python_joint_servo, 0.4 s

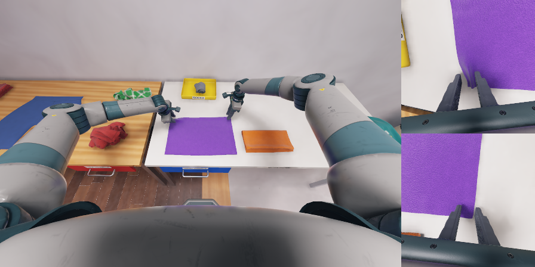R joints 78 21 -117 56 104 -52 -58, 739 -196 838, 4 12 -99, 100 -1 4, 32. L joints 64 34 -94 85 52 -54 -25, 710 188 840, 37 -10 -92, -93 -4 -37, 32. Torso joints 855. Base. Head 0 57. Camera 128 1 1566, 54 0 -84, 0 -100 0
right.servo_j([1.365, 0.366, -2.042, 0.972, 1.818, -0.912, -1.004])
right.gripper.move(0.032)
left.servo_j([1.124, 0.593, -1.644, 1.478, 0.900, -0.942, -0.438])
left.gripper.move(0.032)
torso.move(0.855)
base.move(0.000, 0.000, 0.000)
head.move(0.001, 1.000)

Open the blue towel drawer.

right.servo_j([1.481, 0.438, -2.079, 1.177, 1.752, -0.892, -0.831])
right.gripper.move(0.036)
left.servo_j([1.212, 0.604, -1.614, 1.504, 1.105, -1.090, -0.477])
left.gripper.move(0.036)
torso.move(0.854)
head.move(-0.001, 0.999)
